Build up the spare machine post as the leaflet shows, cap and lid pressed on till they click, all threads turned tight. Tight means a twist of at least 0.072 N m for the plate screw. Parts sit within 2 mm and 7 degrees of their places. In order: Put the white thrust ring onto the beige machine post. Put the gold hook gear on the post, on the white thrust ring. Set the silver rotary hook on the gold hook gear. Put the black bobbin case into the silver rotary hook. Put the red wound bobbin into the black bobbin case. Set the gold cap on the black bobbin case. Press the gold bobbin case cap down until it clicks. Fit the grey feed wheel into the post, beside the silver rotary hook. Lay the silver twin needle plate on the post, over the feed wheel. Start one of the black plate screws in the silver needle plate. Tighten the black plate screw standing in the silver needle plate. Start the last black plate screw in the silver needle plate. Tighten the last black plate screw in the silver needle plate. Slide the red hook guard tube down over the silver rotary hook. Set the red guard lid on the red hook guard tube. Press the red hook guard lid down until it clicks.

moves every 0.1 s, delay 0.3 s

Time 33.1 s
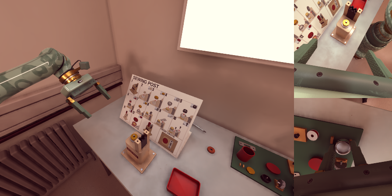C536 R640629284499600501475501403034e637549215 L454571340562575478466500406110e385545290

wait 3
R500483500
R499465500
R491453502e498500490
R481451505
R466460510
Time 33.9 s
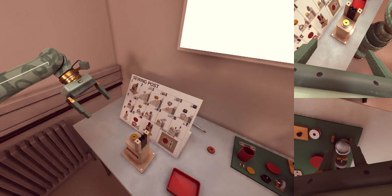C536 R640623284499600501475501403034e636549212 L454571340562575478466500406110e384545290

R454472513
R447481514
R444485515
R443488515
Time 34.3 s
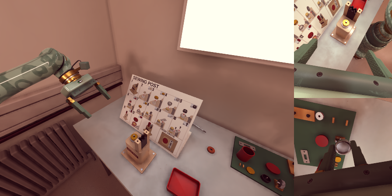C536 R628607287500600501475501403034e637548214 L454571340562575478466500406110e385545290

R444489515
R444489515
R443488515500501501500
R443488515e493483553
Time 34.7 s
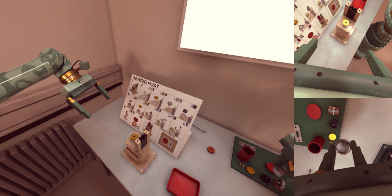C536 R605601293500600500475500403034e638544228 L454571340562575478466500406110e385545290

R443488515e487481555
R443488514e482481556
R443488514 Le500498500
R444488515
